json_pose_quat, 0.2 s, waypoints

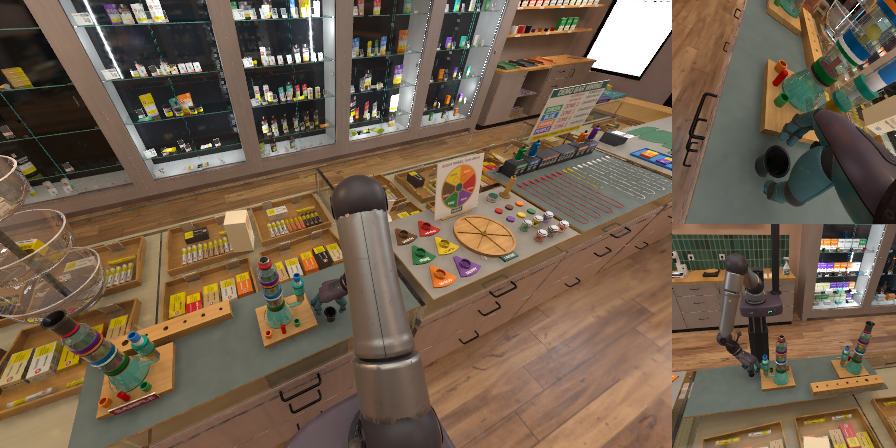R 463 -60 50, 0 0 -100, 38 92 0, 56, tips 15 11 124, 23 82 125, 6 82 125, -10 40 66, -21 39 60. Base. Camera 20 119 866, 68 -31 -66, -41 -91 0
{"arm": {"position": [0.463, -0.060, 0.050], "rotation": [0.001, 0.195, 0.981, 0.001], "gripper": 0.056, "thumb": [0.015, 0.011, 0.124], "index": [0.023, 0.082, 0.125], "middle": [0.006, 0.082, 0.125], "ring": [-0.010, 0.040, 0.066], "little": [-0.021, 0.039, 0.060]}, "base": [0.000, 0.000, 0.000]}

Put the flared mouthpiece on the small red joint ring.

{"arm": {"position": [0.463, -0.060, 0.033], "rotation": [0.002, 0.196, 0.981, 0.001], "gripper": 0.046, "thumb": [0.015, 0.016, 0.124], "index": [0.023, 0.077, 0.125], "middle": [0.006, 0.077, 0.125]}}
